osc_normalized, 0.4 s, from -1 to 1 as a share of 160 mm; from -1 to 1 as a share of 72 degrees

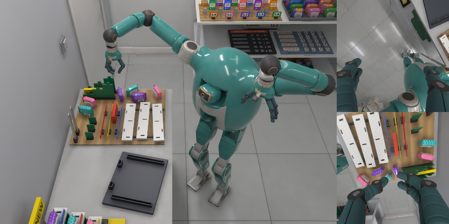R 318 -533 299, 1 1 -100, 54 -84 -1, 18, tips 0 -18 145, 12 17 146, -12 17 146. L 279 324 522, 0 0 -100, 0 -100 0, 126, tips 0 75 145, 12 -74 147, -12 -74 147. Base. Camera 1254 683 1543, -52 -45 -73, -65 76 -1

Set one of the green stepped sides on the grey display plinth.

[-0.018, -0.526, -0.308, 0.001, 0.004, -0.482, 0.71, 0.000, 0.000, 0.000, 0.000, 0.000, 0.000, 0.000, 0.000, 0.000, 0.000, 0.000, 0.000, 0.000, 0.000, 0.000, -1.00, 0.000, 0.000, 0.000, 0.000, 0.000, 0.000, 0.000, 0.000, 0.000, 0.000, 0.000, 0.000]
